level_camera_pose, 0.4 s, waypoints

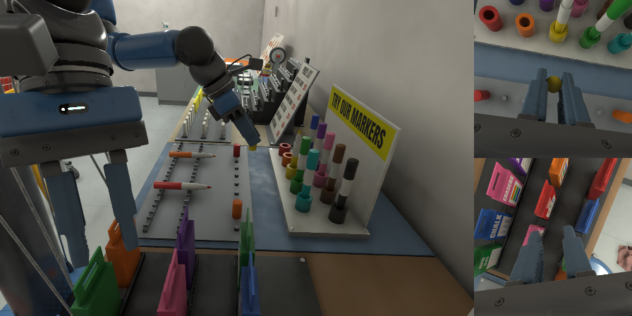R -103 172 167, 22 90 -38, -86 0 -51, 27. L 48 237 557, 57 82 0, 0 0 -100, 18. Base. Camera 346, 2 47 88, 100 -5 0
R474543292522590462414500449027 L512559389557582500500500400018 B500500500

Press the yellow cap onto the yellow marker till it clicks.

L529545389557582500500500400000
